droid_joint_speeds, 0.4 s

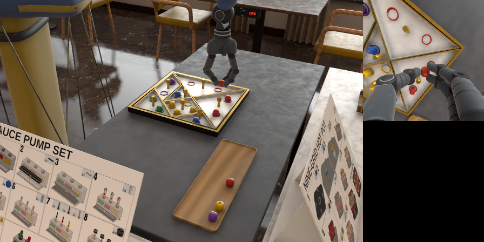R joints 81 39 -102 107 -73 -15 149, 693 -178 100, 5 1 -100, 99 14 5, 12, tips 0 -17 176, 15 17 177, -15 17 178. Torso joints 831. Base. Camera 590 -1496 737, -3 85 -53, 100 5 2

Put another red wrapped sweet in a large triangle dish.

[0.03, -0.33, -0.15, -0.10, 0.10, 0.00, 0.10, 1.00, 0.000, 0.000, 0.000, 0.000, 0.000, 0.000, 0.000, 0.000, 0.000, 0.001, 0.000, 0.000, 0.000]
